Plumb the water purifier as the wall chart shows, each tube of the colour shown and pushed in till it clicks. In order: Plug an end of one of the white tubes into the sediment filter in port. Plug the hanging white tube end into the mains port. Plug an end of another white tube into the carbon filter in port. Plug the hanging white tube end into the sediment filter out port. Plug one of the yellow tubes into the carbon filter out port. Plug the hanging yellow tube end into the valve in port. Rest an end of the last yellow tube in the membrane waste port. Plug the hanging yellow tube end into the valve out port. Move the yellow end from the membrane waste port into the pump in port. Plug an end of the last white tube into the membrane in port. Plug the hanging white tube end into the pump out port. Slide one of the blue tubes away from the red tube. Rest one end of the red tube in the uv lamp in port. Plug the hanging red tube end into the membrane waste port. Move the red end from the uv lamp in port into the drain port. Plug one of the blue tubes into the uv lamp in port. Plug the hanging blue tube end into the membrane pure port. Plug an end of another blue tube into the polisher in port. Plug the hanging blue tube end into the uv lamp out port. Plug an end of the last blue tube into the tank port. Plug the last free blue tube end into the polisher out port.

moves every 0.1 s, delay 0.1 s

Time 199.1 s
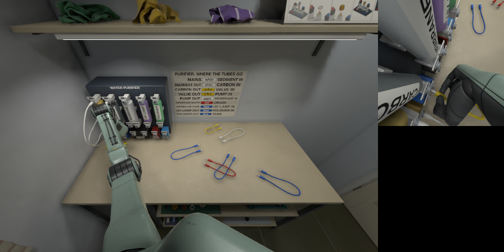C543 R382650405434566536570571497000t524542628i525567631m508554575r486552566e442614311 E437543

hold
hold
hold
hold
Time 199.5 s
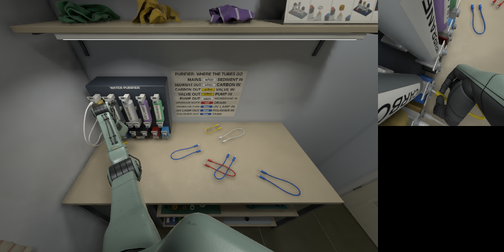C543 R382650405434566536570572497000t524542628i525567631m508554575r486552566e442613311 E437543

hold
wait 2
R502500500502501500500
R504499499504502501500
R504499499505503501500
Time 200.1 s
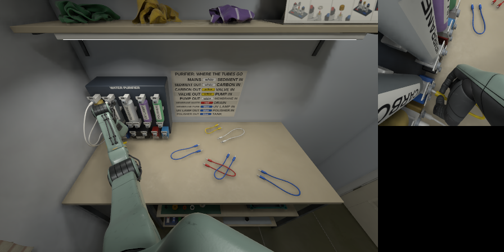C543 R383650405434565537570572498000t524542628i525567631m508554575r486552566e443614311 E437543

R504499500506503501500
R503498502
R502499505t502515492i503484490m500500501r500499501
R500499507t502518491i504482488
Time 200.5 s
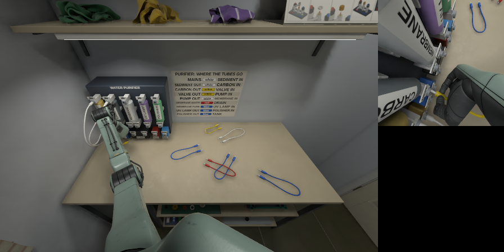C543 R384650405435562544569573500000t523542628i525567631m508554575r486552566e444620308 E437543

R500498507t503521489i504479486
R500499507t505523487i505477483
R500500507t506525485i506475481
R500499507t507526484i507474480
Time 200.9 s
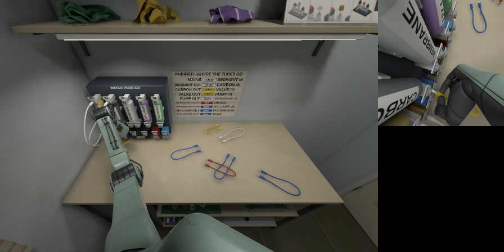C543 R384650407435562544569573500000t521542628i525567631m508554576r486551567e444619309 E437543

hold
hold
hold
hold
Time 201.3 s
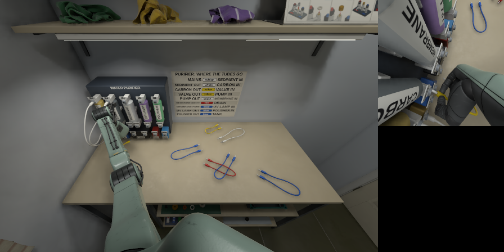C543 R384650407435562544569573500000t521543628i525567631m508554576r486551567e444619309 E437543

hold
R501497502
R502495496
R503493487497498500500
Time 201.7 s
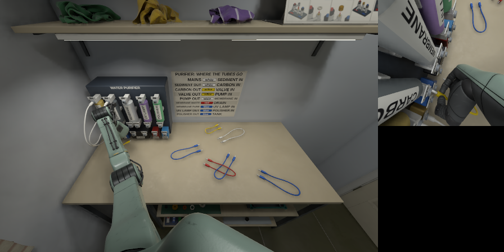C543 R384650406435561545569573500000t521543628i525567631m508554576r486551567e444619309 E437543

R503494478494497500500
R499500481493497500500t505524486i506476482
R494507489493497499500t505526484i506474480
R493509499495498499500t505525485i506475481
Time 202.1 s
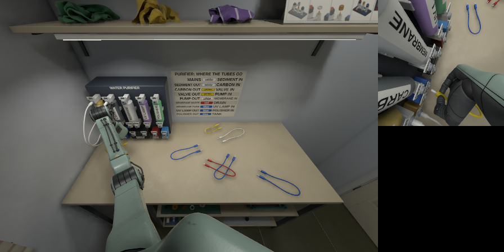C543 R384648399434564539569573498000t523542628i525567631m508554576r486551567e444621307 E437543

R496506504t505521488i505479484m500500498r500501499
R499502504499500500500t504517491i504482487m500501497r500501498
R501500501t503513494i503485491r500501498
Rt503512495i503487492m500499500
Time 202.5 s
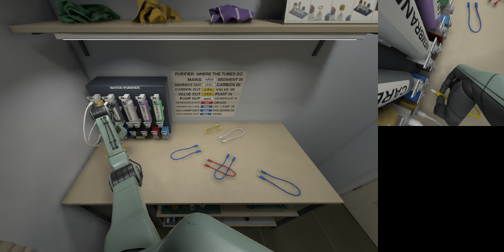C543 R383651399433566535569572495000t523542628i525567631m508555574r486552566e443618308 E437543

R501500500m500499502r500500501
Ri501486491
hold
hold
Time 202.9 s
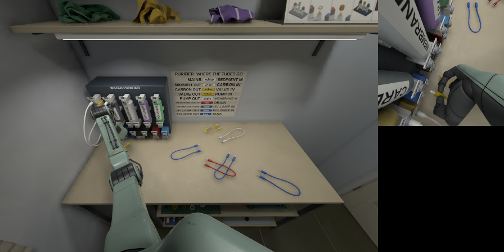C543 R383651399434566535569572495000t524542629i526567631m508554575r486552566e443618308 E437543

Ri503487492
hold
hold
hold
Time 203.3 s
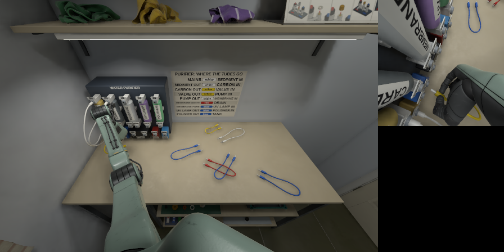C543 R383651399434566535569572495000t524542629i526567631m508554575r486552567e443618308 E437543

hold
hold
hold
hold
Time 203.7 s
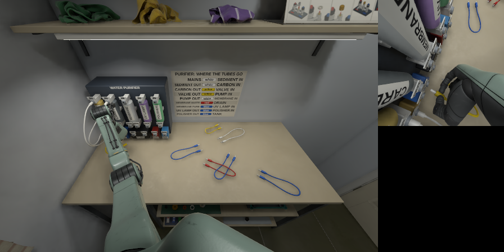C543 R383651399434566535569572495000t524542629i527567631m508554575r486552567e443618308 E437543

hold
hold
hold
hold
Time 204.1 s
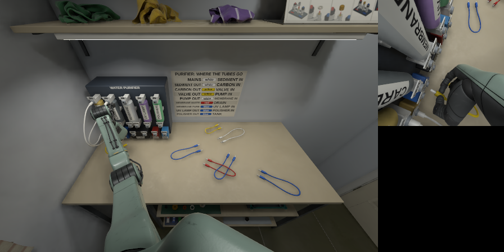C543 R383651399434566535569572495000t524542629i527567631m508554575r486552567e443618308 E437543

hold
hold
R499499505
R498499510
R498498512
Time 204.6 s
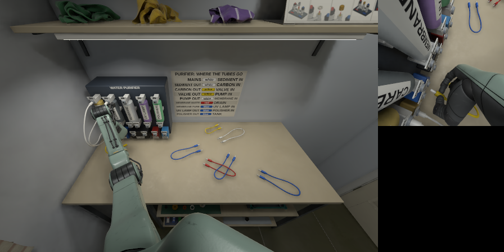C543 R383651401434566535569572495000t524542629i527567631m508554575r486552567e443617309 E437543

R499499511
R500499508
R500499504
R500499502
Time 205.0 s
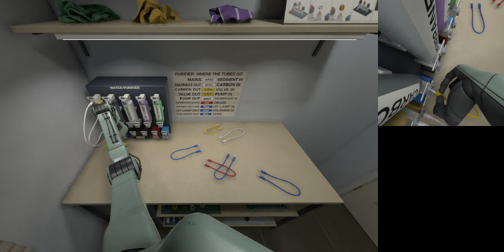C543 R382651405434566534569572495000t524542629i527567631m508554575r486552567e442612312 E437543

Rt502514493i501485490m500500501r500499501
Rt503517491i502483488
Rt504519490i503480486
Rt503519490i503481487
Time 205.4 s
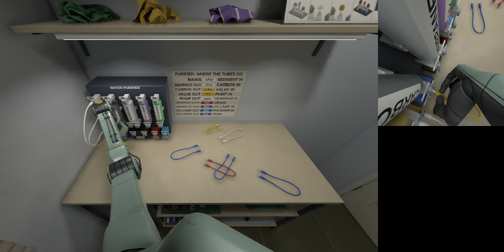C543 R382650405433566535569572495000t524542629i525567631m508554576r486552567e442612312 E437543

Rt502515493i503485491m500500498r500501499
Rt502512494i503488492m500500499
hold
Rt502514493i501485489
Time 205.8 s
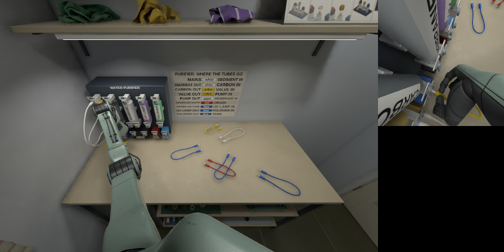C543 R382651405434566534569572495000t525542629i529567632m508554575r486552567e442612312 E437543

Rt502516492i498481486m500500501
Rt503519490i501479485r500499501
Ri504481487
Rt502515493i503485490m500500499r500500499
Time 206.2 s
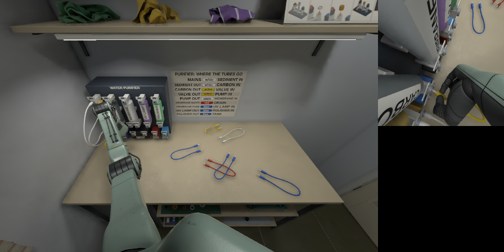C543 R382650405433566535569572495000t525542628i525567631m508554575r486552567e442612313 E437543

Rt502512494i503487492r500501499
hold
Ri501486491m500500501r500500501
Rt502515493i500482488
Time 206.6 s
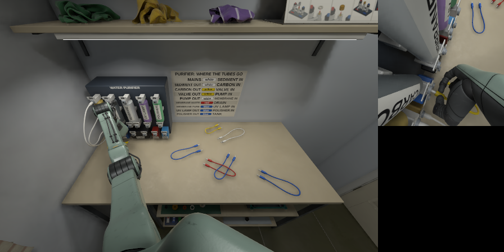C543 R382651405434566534569572495000t525542628i529567631m508554575r486552566e442612312 E437543

R500498500t503516492i501482487
Rt503516492i503483489
Rt502512494i503487492m500500499
hold
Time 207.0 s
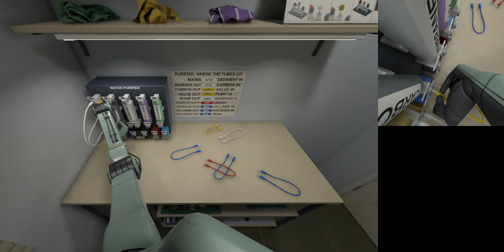C543 R382650405433566535569572495000t525542629i525567631m508554576r486552567e442612312 E437543

hold
Rt502515493i501483488m500500501
Rt502516492i500481487
Rt503519490i502480486
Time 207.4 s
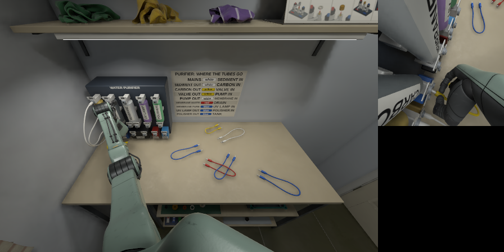C543 R382650405433566535569572495000t524542629i525567631m508554575r486552567e442612312 E437543

Rt502517491i504483488
Rt502513493i503486491m500500499r500500499
Rt502512494i503487492
hold
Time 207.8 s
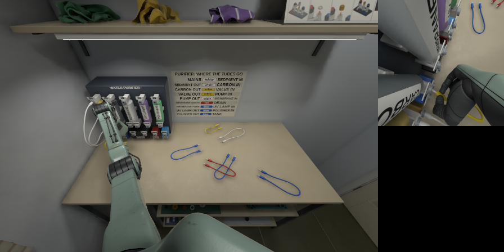C543 R382650405434566535569572495000t525542629i525567631m508554575r486552567e442612312 E437543

Rt501512494i501486491r500500501
Rt501515493i500483488m500500501
R501497501502500500500t502518491i499480485
R502496500503501500500t503521489i500478483
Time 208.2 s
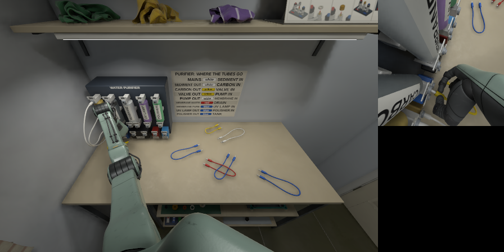C543 R382651405434566535569572496000t524542629i526567631m508554576r486552567e443612312 E437543

R503499499504502500500t504520489i504479485
R504500500505502500500t503516491i504483488m500500498r500500499
R505500500505502500500t503514493i503486490
R505499501505502500500t503516491i504483488m500500499
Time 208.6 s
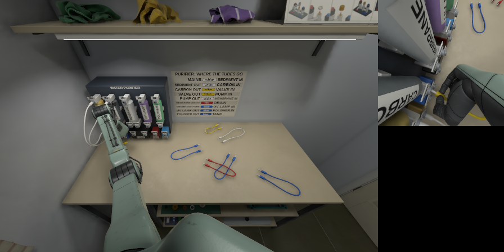C543 R383650405434564540569572498000t524542629i525567631m508554575r486552567e443616310 E437543

R504499502504501500500t503519489i504480486m500500501
R503499504t504522487i505478483
R501500506t504524486i506476482r500500501
R500499508t504527483i506474479
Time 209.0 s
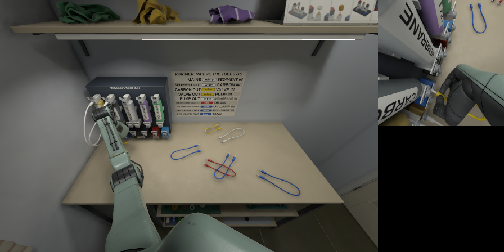C543 R384650406435562544569572500000t524542629i525567631m508554575r486552567e444619309 E437543

R500499509
R500499510i506474480
R500500510t502527483i506474481
hold
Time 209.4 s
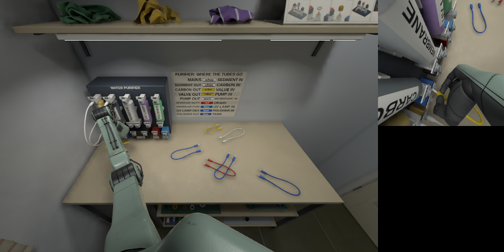C543 R384650407435562544569572500000t524542628i525567631m508554575r486552567e443618309 E437543

hold
hold
hold
hold
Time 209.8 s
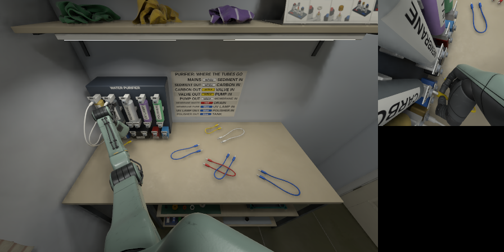C543 R384650408435562544569572500000t519543628i524567632m508554575r486552567e443618309 E437543

hold
hold
hold
hold
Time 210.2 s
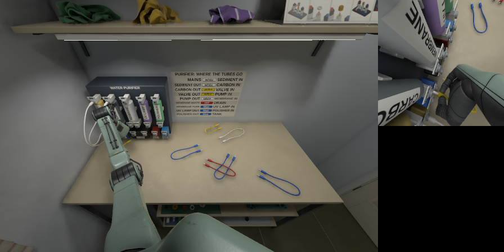C543 R384650408435562544569572500000t519543628i524568632m508554575r486552567e443618309 E437543

hold
hold
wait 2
R500499500
R500499494
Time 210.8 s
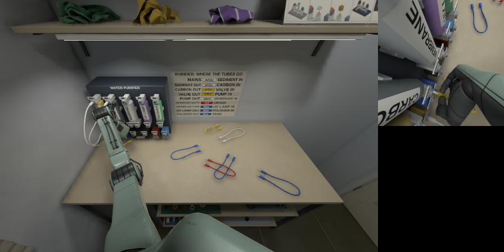C543 R384650408435562544569572500000t519543628i524568632m508554575r486552567e443618309 E437543

R501500484
R504500473500498498500t508524485i506475481
R512500465502495494500t507521487i505478484r500500499
R520502461503492490500t507522486i505477483
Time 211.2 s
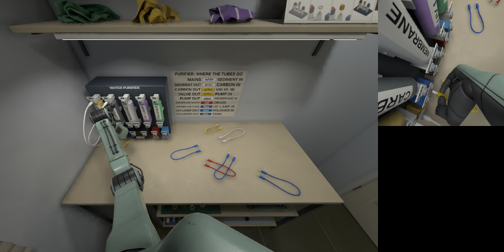C543 R385650400435562544570572501000t520543628i525567632m508554575r486552567e444624304 E437543

R529507460504490486500t507525484i506475481
R536511460504488484500t507526483i506474480
R538513458504488484500r500500501
R538514458504489485500
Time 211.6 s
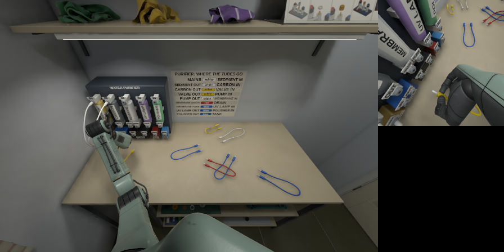C543 R400653380443573538582554519000t521543628i525567631m508554575r486552567e452643288 E437543

R535517459504488485500
R529520462505487484500
R512527473506486483500
R493533486507485483500
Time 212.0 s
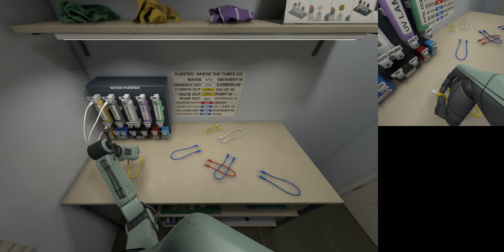C543 R413660365453581535587535535000t521543628i525567631m508554575r486552567e459653275 E437543

R474537500507485484500
R462537510507486486500
R461533512507488488500
R465528511506490491500
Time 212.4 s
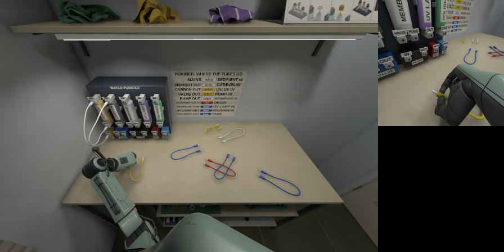C543 R404676364465587534582510557000t521543628i525567631m508554575r486552567e459656267 E437543

R472519508503494496500
R480512506501498499500
R487507504
R492505503t505523486i505477483r500500499
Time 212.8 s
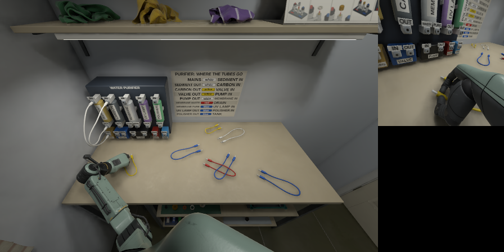C543 R392685368470589536576500565000t522543628i525567631m508554575r486552567e452652269 E437543

R496504501t504519489i504480486m500500499r500500498
Ri504481487r500500499
Rt505521488i505478485
Rt505524486i505476483m500500501r500500501
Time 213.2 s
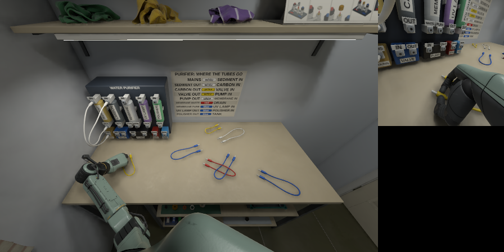C543 R390685368470588536576500565000t523543628i525567631m508554574r486552566e451652270 E437543

R500503500t505527483i506474480
Ri506474481
hold
hold
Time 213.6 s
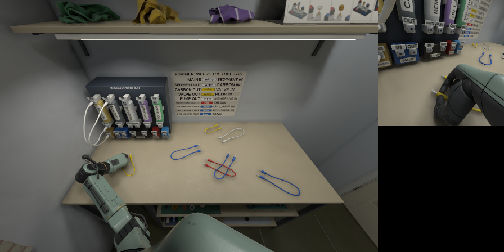C543 R390685368470588536576500565000t523543628i525567631m508554575r486552567e451652270 E437543

hold
R500500500
hold
hold
hold
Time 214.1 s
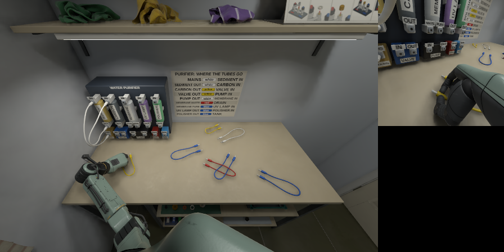C543 R390685368470588536576500565000t523543628i525567631m508554575r486552567e451652270 E437543

R500500500
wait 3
Rt503521488i504479486
R500502500t501507497i501492496
R500503500t500499500i499500500
R500504500i500501500
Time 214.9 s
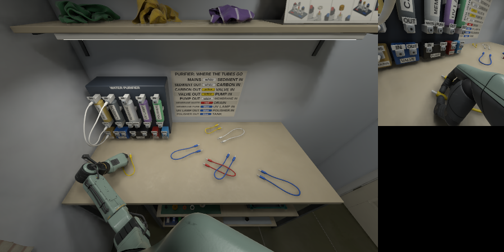C543 R390685368470588536576500565000t523542629i524567631m508554575r486552567e451652270 E437543

Rt500499500
Ri500501500
Rt500497500i499503500
Rt500493500i499509499m500499504r500498504
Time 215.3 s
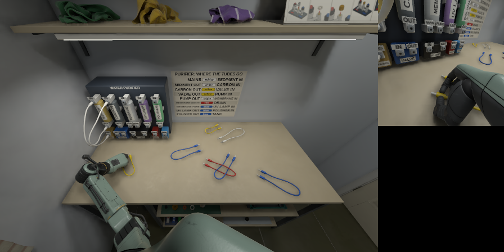C543 R390686368470588536576500565002t523540629i525569631m508554575r486552567e451652270 E437543

R500501500t500491500i499511499m500499507r500499506
Rt499494501m500500507r500499506
Rt499496500i499502500m500500507r500499506
Rt499499500m500499508r501498507
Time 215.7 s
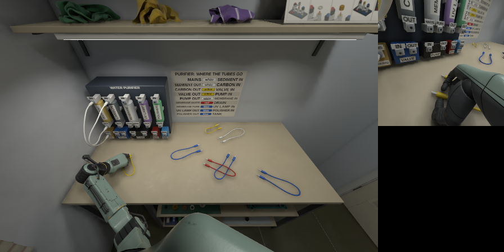C543 R390686368470588536576500565015t523533628i523580630m508553582r486551573e451652270 E437543

Rt500505498i501494498m500499504r501498504
Rt501512497i502489496m500500498r500500499
R500499500t501514496i502488495m500500496r500500496
R500496500t501510497i502491497m500500496
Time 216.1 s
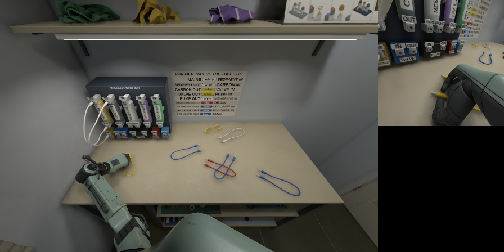C543 R390686368470588536576500565007t523537627i524574628m508553587r487549578e451652270 E437543

R500492500t499493503i499508504m500499504r500499504
R501485499t499491503i498510504
R502479497t499491503i498510503m499500505
R506480492t499497501i499502501
